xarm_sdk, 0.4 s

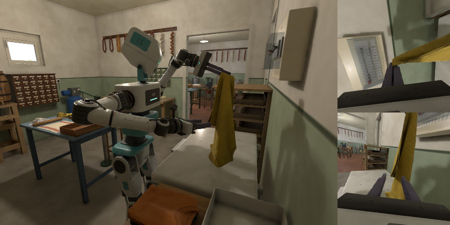R 519 -169 1128, 54 83 -12, 84 -54 0, 54. L 613 -88 1370, 93 -4 -37, -37 1 -93, 3. Base. Camera 661 -986 1388, -37 90 -24, 93 38 -1
right.set_servo_cartesian([519.4, -168.9, 1128.4, -177.9, -83.0, 54.9])
right.set_gripper_position(360)
left.set_servo_cartesian([612.9, -87.8, 1369.8, -111.9, 0.0, -92.3])
left.set_gripper_position(17)
base.move(0.0, 0.0, 0.0)

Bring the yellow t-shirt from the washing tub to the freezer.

right.set_servo_cartesian([539.5, -135.8, 1122.9, -178.1, -83.0, 55.1])
right.set_gripper_position(340)
left.set_servo_cartesian([612.9, -87.8, 1369.9, -111.9, -0.2, -92.3])
left.set_gripper_position(6)
